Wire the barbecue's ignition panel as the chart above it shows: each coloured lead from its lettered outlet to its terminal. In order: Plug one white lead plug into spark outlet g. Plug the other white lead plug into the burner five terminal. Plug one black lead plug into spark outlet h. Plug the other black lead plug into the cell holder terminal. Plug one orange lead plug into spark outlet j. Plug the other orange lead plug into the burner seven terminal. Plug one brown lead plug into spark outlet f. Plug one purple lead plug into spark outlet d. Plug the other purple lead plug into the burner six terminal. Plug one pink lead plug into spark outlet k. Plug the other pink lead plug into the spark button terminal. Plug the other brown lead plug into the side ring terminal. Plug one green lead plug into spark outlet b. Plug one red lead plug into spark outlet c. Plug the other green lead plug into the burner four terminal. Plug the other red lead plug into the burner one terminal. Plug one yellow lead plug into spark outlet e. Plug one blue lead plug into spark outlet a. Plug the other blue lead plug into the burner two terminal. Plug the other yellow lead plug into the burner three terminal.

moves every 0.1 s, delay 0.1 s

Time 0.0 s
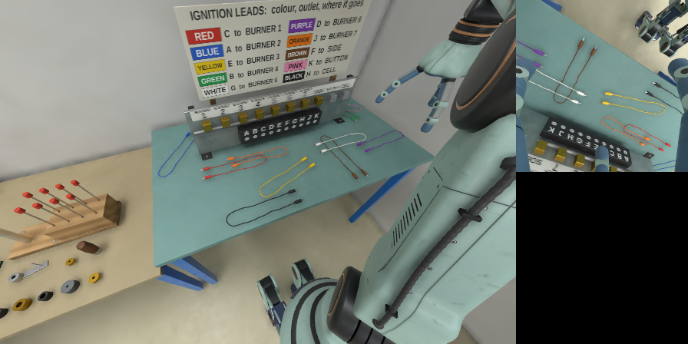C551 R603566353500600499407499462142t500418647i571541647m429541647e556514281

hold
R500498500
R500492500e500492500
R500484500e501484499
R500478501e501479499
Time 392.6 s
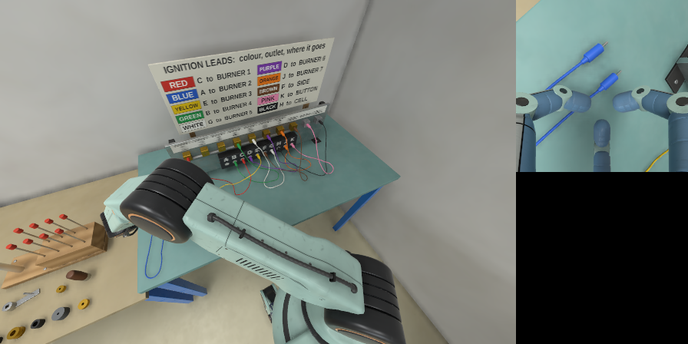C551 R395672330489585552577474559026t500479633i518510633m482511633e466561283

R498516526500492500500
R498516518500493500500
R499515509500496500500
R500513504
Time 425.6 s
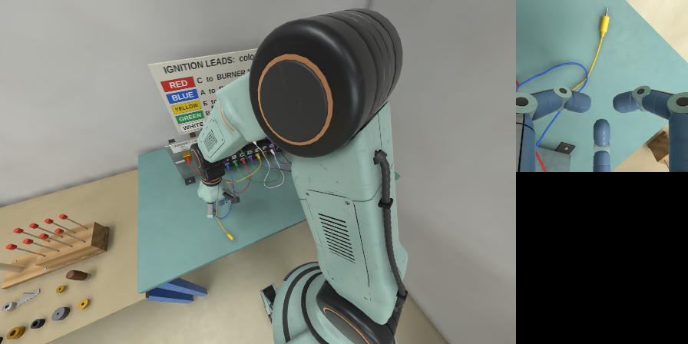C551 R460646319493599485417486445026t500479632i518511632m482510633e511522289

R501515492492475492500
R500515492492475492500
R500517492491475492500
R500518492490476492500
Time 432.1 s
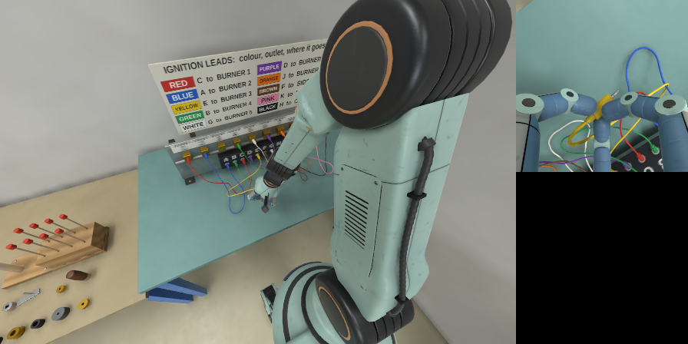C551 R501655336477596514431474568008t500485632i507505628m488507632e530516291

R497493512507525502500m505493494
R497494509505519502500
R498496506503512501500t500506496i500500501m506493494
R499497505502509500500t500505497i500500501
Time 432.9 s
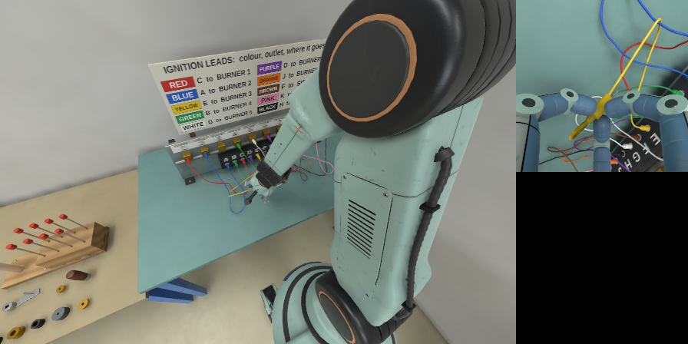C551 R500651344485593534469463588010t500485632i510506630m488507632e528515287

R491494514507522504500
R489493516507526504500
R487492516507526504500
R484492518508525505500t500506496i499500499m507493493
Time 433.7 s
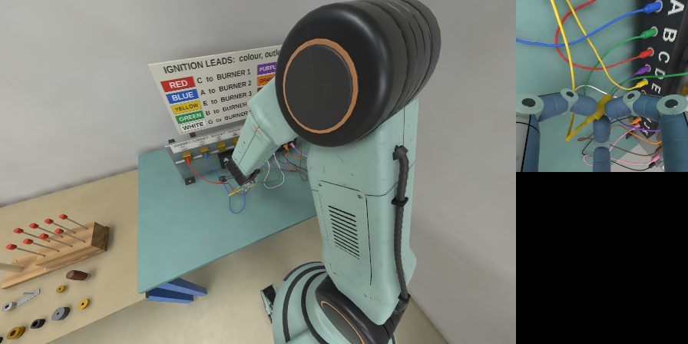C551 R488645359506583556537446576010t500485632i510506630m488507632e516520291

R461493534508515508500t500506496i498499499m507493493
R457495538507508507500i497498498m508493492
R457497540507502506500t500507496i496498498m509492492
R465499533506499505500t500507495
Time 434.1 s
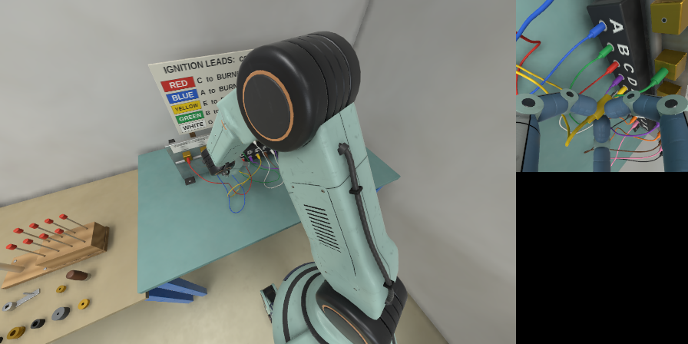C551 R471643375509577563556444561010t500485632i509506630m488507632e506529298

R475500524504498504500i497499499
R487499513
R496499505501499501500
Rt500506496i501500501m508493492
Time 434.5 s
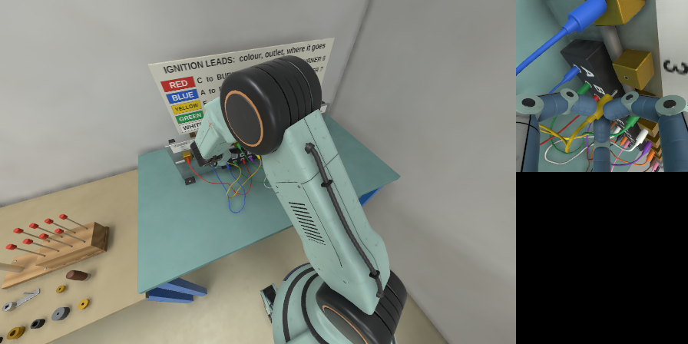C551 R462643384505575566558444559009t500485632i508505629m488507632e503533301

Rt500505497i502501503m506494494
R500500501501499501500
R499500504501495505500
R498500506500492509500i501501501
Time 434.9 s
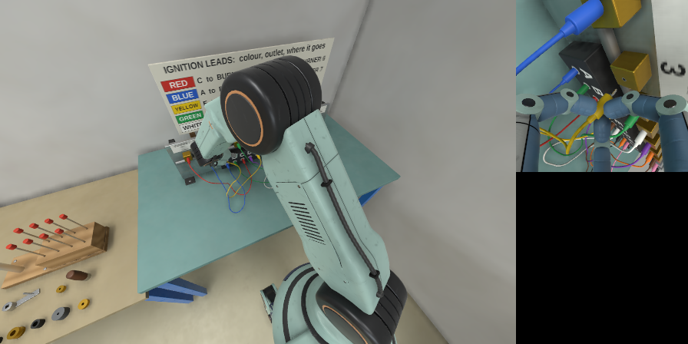C551 R462643384503574567558444559010t500485632i509506631m488507632e504532301

R498500505500494507500
R499501504500497503500i499500499m507494493
R498500504m506494494
R498500505
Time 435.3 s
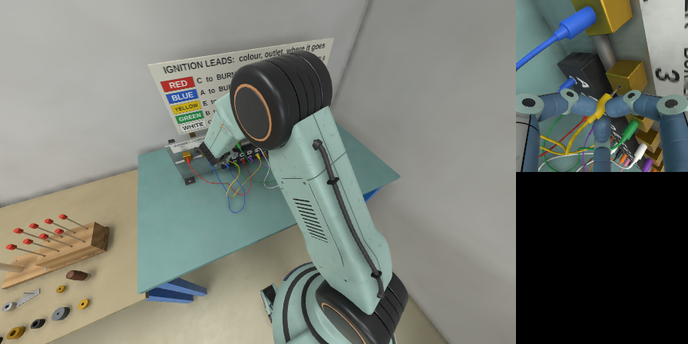C551 R461643386492574567558449563011t500485632i510506631m488507631e506532302

R498500505
R499500504
hold
R499500501m507494494
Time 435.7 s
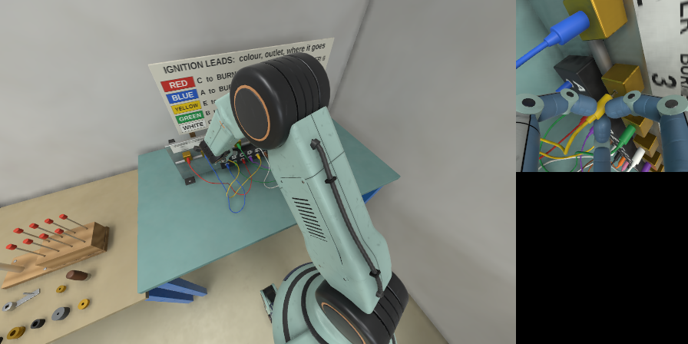C551 R460643388492574567558449563010t500485632i510507631m488507631e506532303

R499500501
Ri498499499m507494493
Rt500506496i496498498m509493492
R499500504502500501500t500507496
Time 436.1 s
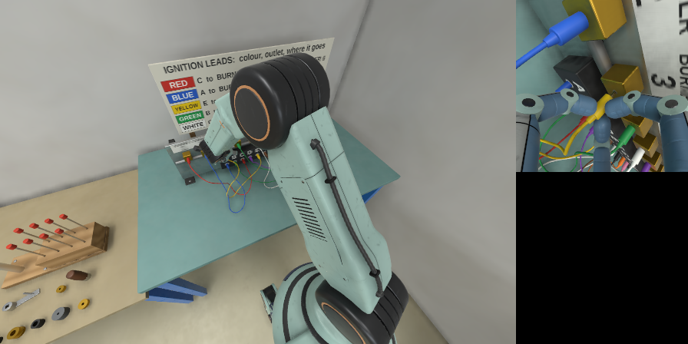C551 R460643388492574567558449563010t500485631i510507631m488507631e506532303

R498500506504499502500
R498500506
R498501504
R498500503501500500500
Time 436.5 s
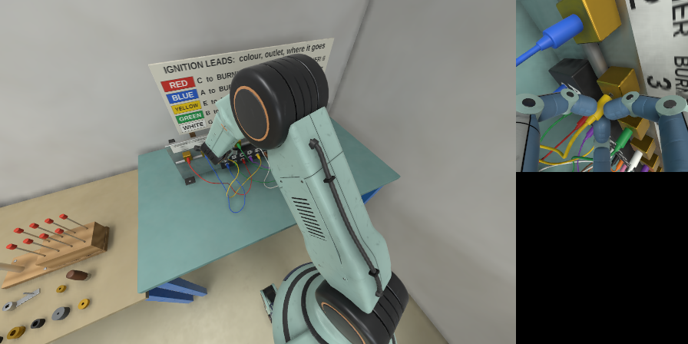C551 R459643390490571569558448562009t500486632i508506630m488507631e505533303

Rt500505497i499499500m507495494
Rt500502499m503498498
Rt500499500i501501500m499501500
R500500501t500498500i502501500m498501500
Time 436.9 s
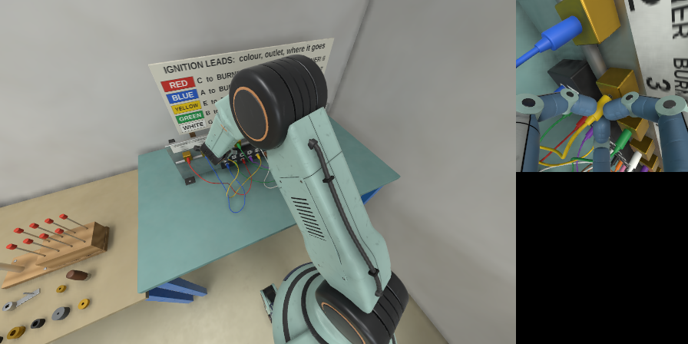C551 R459643390490571570558447562010t500485632i508506630m487507631e505533303

R501501500501500500500t500498500
R503501497506499502500i502501500
R504501494512497505500
R502501493515496507500
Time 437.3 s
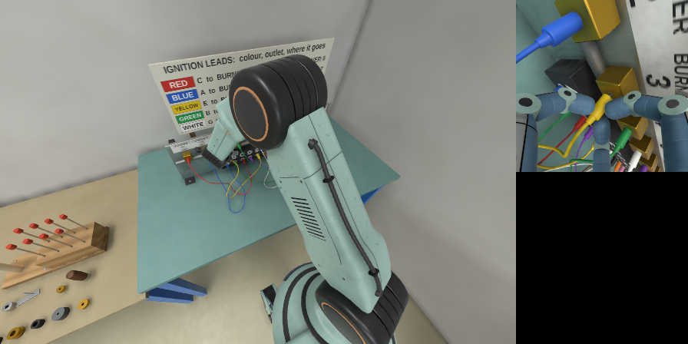C551 R460643389486564576559444558014t500483632i510507630m486508631e505533303

R501501494515496507500
R501501494515496507500i503501502m500501501
R502501494514496506500t500500501i504501502
R501501496509497504500i504501502m499501501
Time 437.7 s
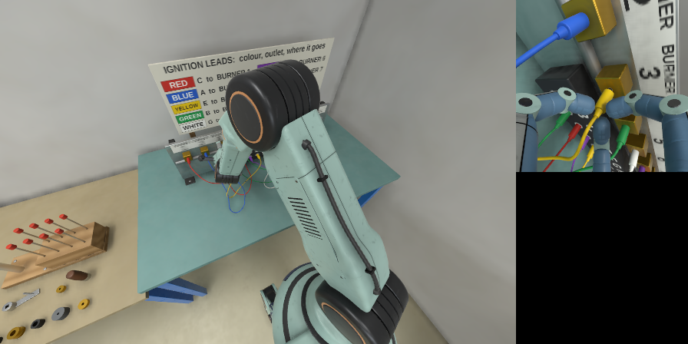C551 R460642386476544586562438549016t500483632i512508631m486508632e503536305

hold
Ri502501501
R500500500501500500500
hold
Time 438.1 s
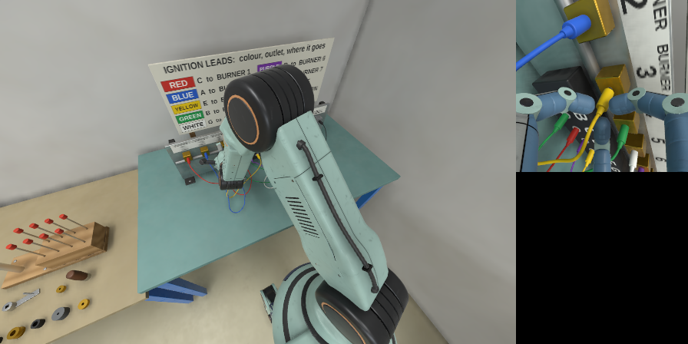C551 R460642386474541587562438548018t500483632i515508632m485509632e502537306

hold
Rt500505500i496498500m504498500
hold
Rt500505500i496498500m504498500
Rt500504500i496498500m504498500
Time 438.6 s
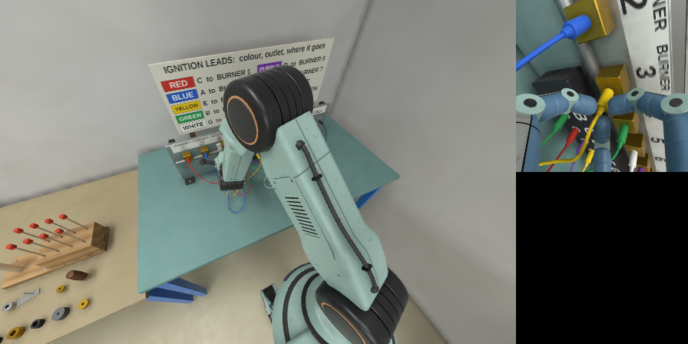C551 R460642386474541588562437548011t500487633i512507632m488507632e502537306

Rt500504500i496498500m504498500
Rt500504500i496498500m504497500
Rt500499500i496497500m499500500
R500500501i496497500
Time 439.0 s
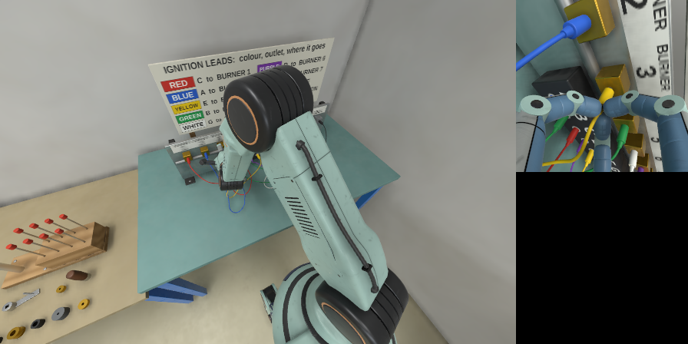C551 R460642386474541587562437548003t500491633i508505632m491506633e502537306

Ri496497500
Ri496498500
Ri496498500
hold
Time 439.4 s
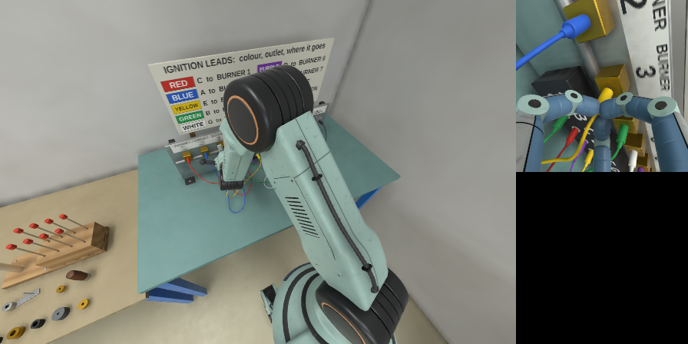C551 R460642386474541588562437548003t500489633i504502633m489506633e502537306

Rt500504497i496498496m505497496
R500501501i496498496
R499501502t500504498m505497497
R499500503t500505498i495497496m506497497
R499500504t500505497i494497496m506496496
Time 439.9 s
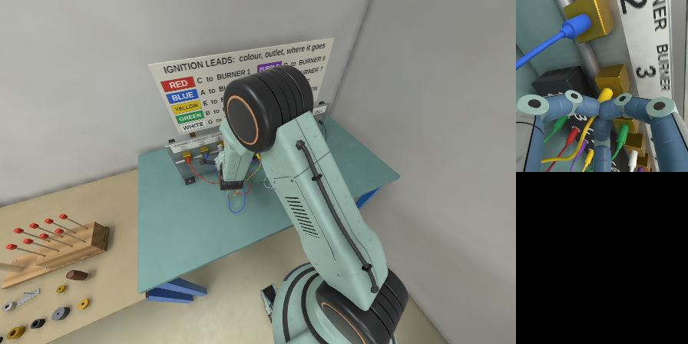C551 R460642386474541587562437548002t500489632i503502632m490506632e502537306

R498500505i494496495m507496495
R497500506t500506496i493496495m508495495
R497499507t500507496i493496495m509495494
R497499508
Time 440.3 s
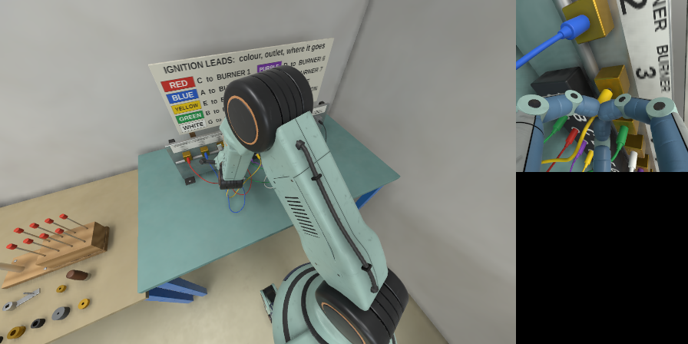C551 R460642387474541587562438548001t500489632i503502631m489506633e502537307

R496499510t500508495i492495494m510494492
R496500511
R496499511t500509495i491494494m511493492
R497500509501500501500
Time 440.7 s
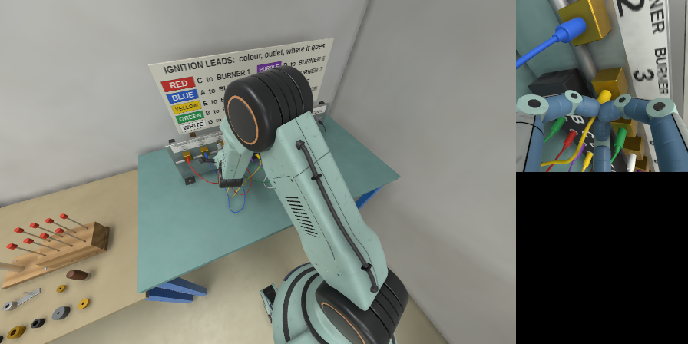C551 R459642389474541587562437548002t500489632i502502630m489506632e502537307

R497500509t500510495i490494493m513493491
Rt500510494i490493492m514492490
Rt500511494i489493491
Rt500511493m515492489
Rt500509495i491494493m512493492
R499500505t500503499i497498498m504498498
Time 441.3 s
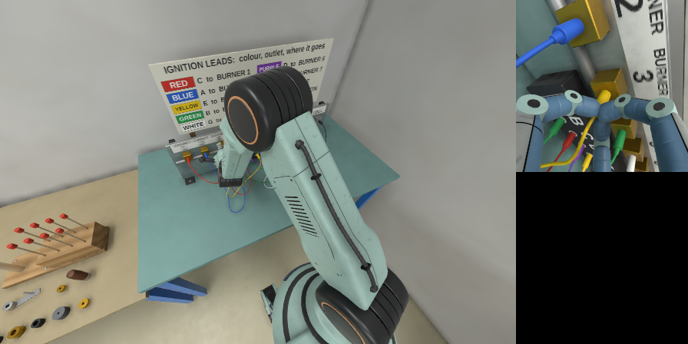C551 R459642389474541587562438548002t500489632i502502630m489506632e502538307

R500500501t500499500i501500500m499500500
R501501499t500496500i503502500m497502500
R501501498t500499500i501500500m499500500
R501498496t500493500i513507501m494504500
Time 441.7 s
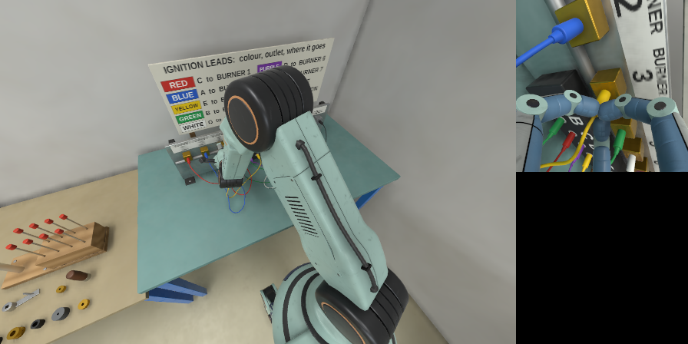C551 R460642388474540588562438547005t500487632i504503630m488507632e502537306

R502494494t500495500i511506501m497502500
R503490488t500493500i512507501m495503500
R505487483i507504501
R508484479500499499500i504502501
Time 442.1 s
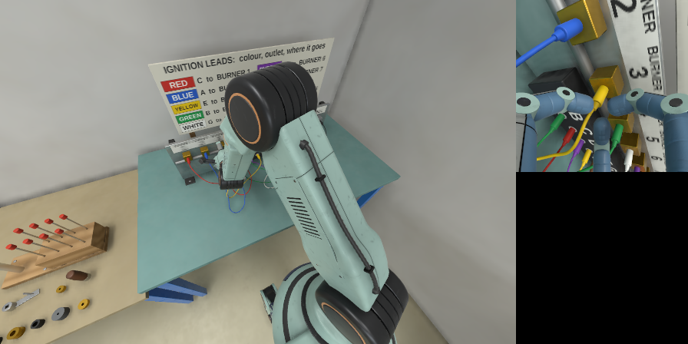C551 R461639384474540588562438547022t500480632i516509631m483509632e504533303

R508485481
R501497497500500500500t500500501
R494510513
R494511514500501500500
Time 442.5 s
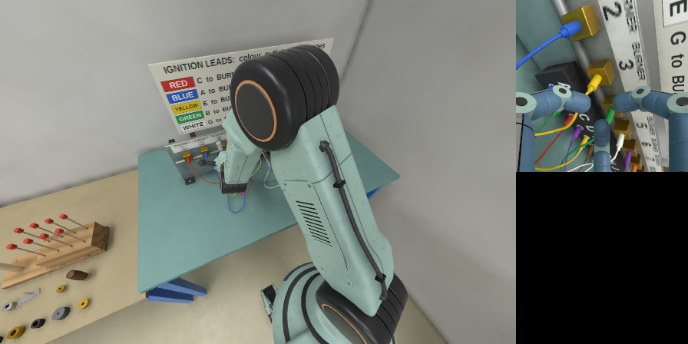C551 R462635380473540588562437548026t500479632i518510632m482510632e505532302

hold
hold
hold
R501493492500499500500
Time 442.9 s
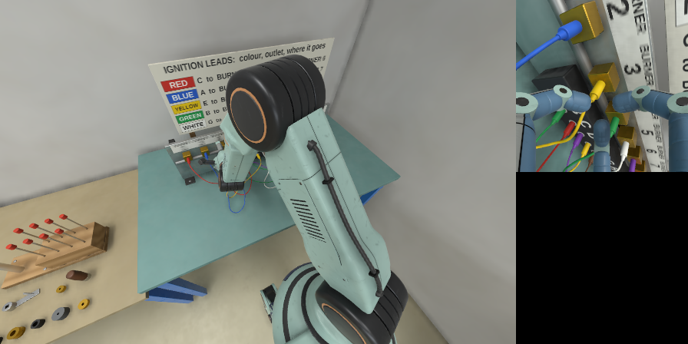C551 R461637382474540588562437547025t500479633i518510632m482510632e504533302

R502485482500498500500
R497476471499495499500
R490471465498493498500
R482469464498491497500
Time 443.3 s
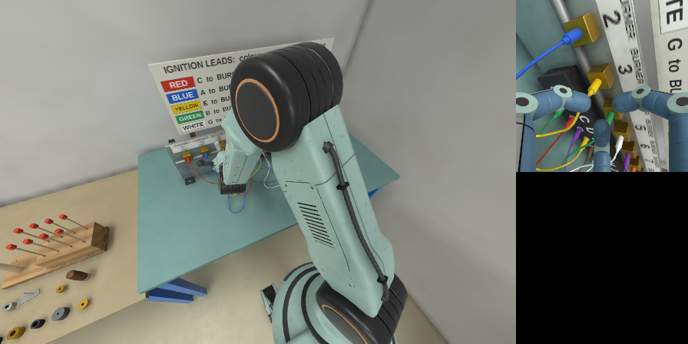C551 R460630373470541586559437551026t500479633i518510632m482510632e510524292

R476470465498489496500
R471472467499488497500
R469474469499488497500
R466474470498488497500
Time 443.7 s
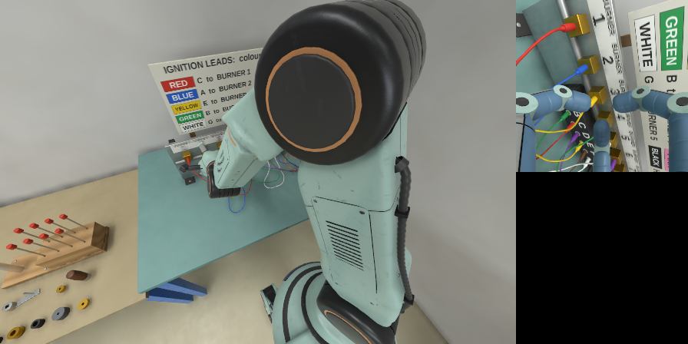C551 R449617358459544579547435560026t500479633i518510632m482510632e516516280

R466475471498487497500
R472479477499489498500
R481486484500492500500
R490492492
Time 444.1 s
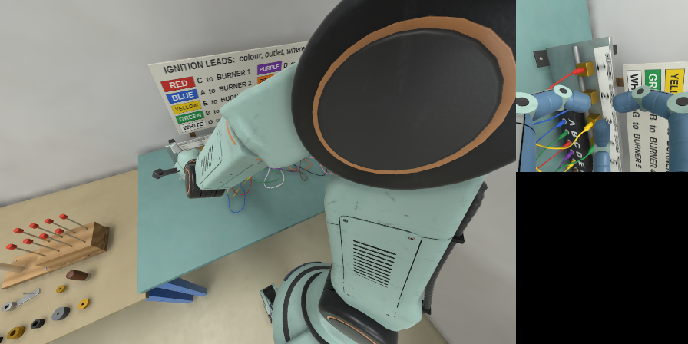C551 R436608347448547571534435568026t500479633i518510632m482510632e521513274

hold
R499500500
hold
hold
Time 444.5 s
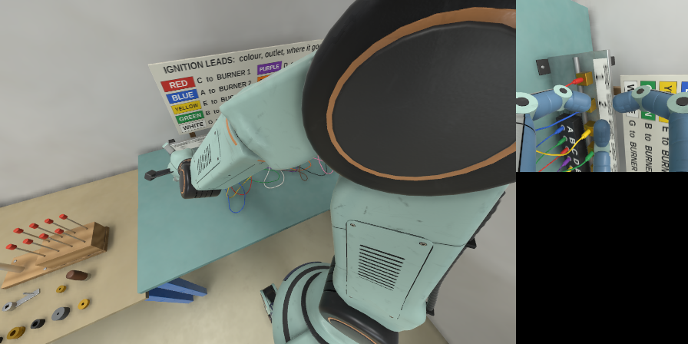C551 R434606345446547570533435569026t500479633i518510632m482510632e521513274

hold
hold
hold
hold
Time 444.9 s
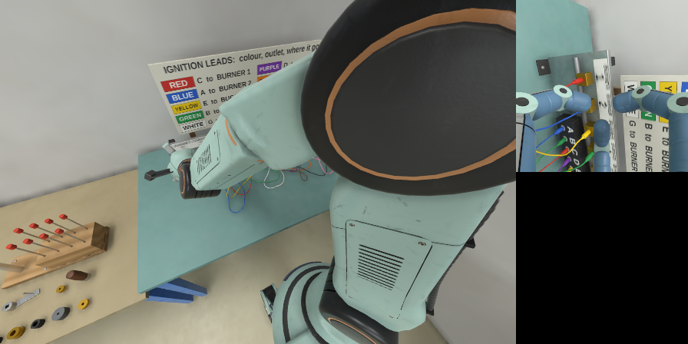C551 R434606345446547570533435569026t500479633i518510632m482510632e521513274

hold
hold
hold
hold
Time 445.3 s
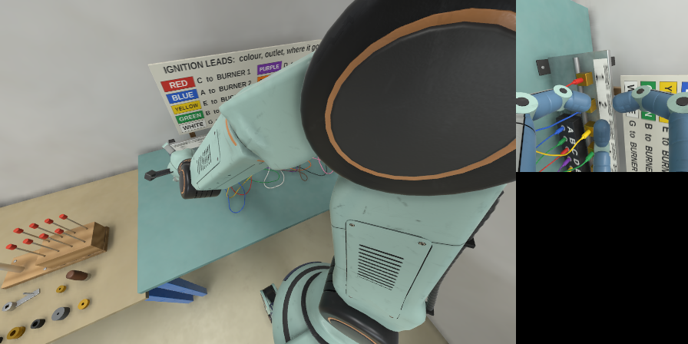C551 R434606345446547570533435569026t500479633i518510632m482510632e521513274

done
